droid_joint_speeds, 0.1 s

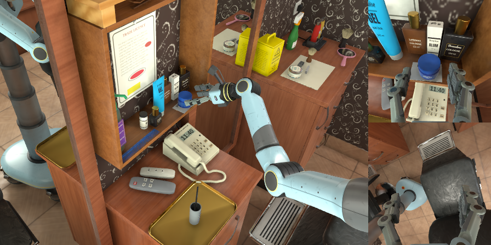R joints 25 9 90 23 -110 161, 513 -248 136, 9 23 -97, 42 -89 -17, 104. L joints 45 14 67 148 69 45, 700 520 306, 53 69 -49, 79 -61 -1, 72. Torso joints 624. Camera -268 721 1067, 73 -13 -67, -14 -99 4

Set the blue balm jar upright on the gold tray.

[0.00, 0.00, 0.00, 0.00, 0.00, 0.00, 0.00, 0.16, 0.07, -0.43, 0.00, -0.28, 0.10, 0.31, 0.000]
